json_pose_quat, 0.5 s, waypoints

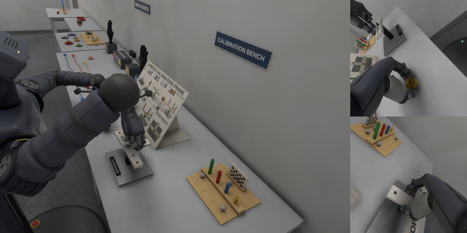R 420 -112 102, -3 0 -100, 3 -100 0, 28, tips 15 24 124, 24 67 126, 6 67 125, -10 43 56, -22 42 51. L 359 173 16, 0 0 -100, -2 100 0, 24, tips 15 -25 124, 23 -65 125, 6 -64 125, -10 -40 58, -21 -40 53. Base. Camera 191 -737 683, 44 70 -55, 87 -49 8
{"right": {"position": [0.420, -0.112, 0.102], "rotation": [0.002, 1.000, 0.016, -0.015], "gripper": 0.028, "thumb": [0.015, 0.024, 0.124], "index": [0.024, 0.067, 0.126], "middle": [0.006, 0.067, 0.125], "ring": [-0.010, 0.043, 0.056], "little": [-0.022, 0.042, 0.051]}, "left": {"position": [0.359, 0.173, 0.016], "rotation": [0.001, -0.010, 1.000, -0.001], "gripper": 0.024, "thumb": [0.015, -0.025, 0.124], "index": [0.023, -0.065, 0.125], "middle": [0.006, -0.064, 0.125], "ring": [-0.010, -0.040, 0.058], "little": [-0.021, -0.040, 0.053]}, "base": [0.000, 0.000, 0.000]}

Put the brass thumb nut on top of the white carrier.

{"right": {"position": [0.419, -0.112, 0.103], "gripper": 0.042, "thumb": [0.015, 0.016, 0.124], "index": [0.024, 0.076, 0.126], "middle": [0.006, 0.076, 0.126], "ring": [-0.010, 0.042, 0.058], "little": [-0.022, 0.041, 0.052]}, "left": {"position": [0.361, 0.153, 0.066], "rotation": [0.001, -0.079, 0.997, -0.001], "gripper": 0.009, "thumb": [0.016, -0.037, 0.121], "index": [0.022, -0.057, 0.123], "middle": [0.006, -0.060, 0.123], "ring": [-0.011, -0.042, 0.056], "little": [-0.022, -0.042, 0.051]}}
